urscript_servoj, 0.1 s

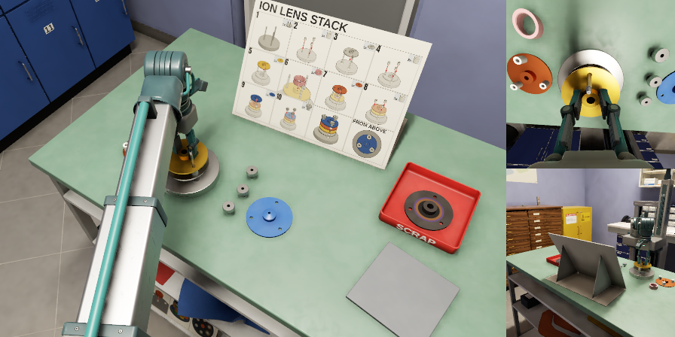R joints -30 98 163 163 0 -98 22, 725 388 85, 0 0 -100, 13 -99 0, 29. Torso joints 574. Camera 273 -124 845, 50 36 -78, 55 -83 -3
servoj([-0.5216, 1.7103, 0.163, 0.163, 0.0008, -1.7078, 0.3911])
rq_move(177)
set_torso([0.574])

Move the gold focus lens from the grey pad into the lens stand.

servoj([-0.5219, 1.7086, 0.163, 0.163, -0.0003, -1.7064, 0.3912])
rq_move(136)
